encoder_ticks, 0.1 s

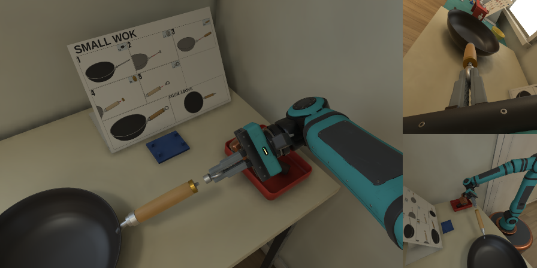R joints 20 -3 120 63 98 11, 553 27 153, 1 94 -35, 69 25 68, 5. Camera 247 205 657, 61 -28 -74, -39 -92 3
2280,2009,3411,2763,3158,2175,5

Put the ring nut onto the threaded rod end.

2274,2008,3416,2768,3153,2175,0
